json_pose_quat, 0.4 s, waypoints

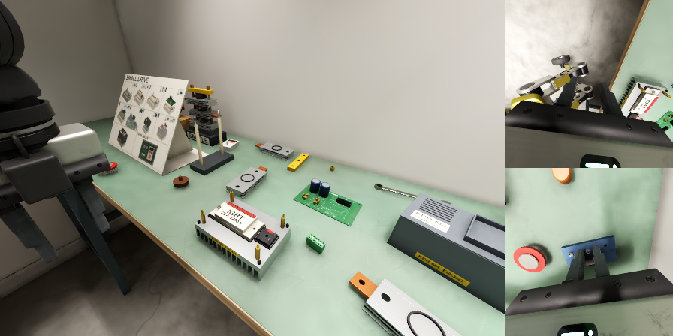R 478 -526 28, 0 0 -100, 91 -41 0, 18. L 250 260 141, 0 0 -100, 91 -42 0, 42. Base. Camera 129 17 328, 85 17 -50, 19 -98 0
{"right": {"position": [0.478, -0.526, 0.028], "rotation": [0.001, 0.840, 0.542, 0.000], "gripper": 0.018}, "left": {"position": [0.250, 0.260, 0.141], "rotation": [0.000, -0.844, -0.536, 0.000], "gripper": 0.042}, "base": [0.000, 0.000, 0.000]}

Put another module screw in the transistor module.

{"right": {"gripper": 0.000}}
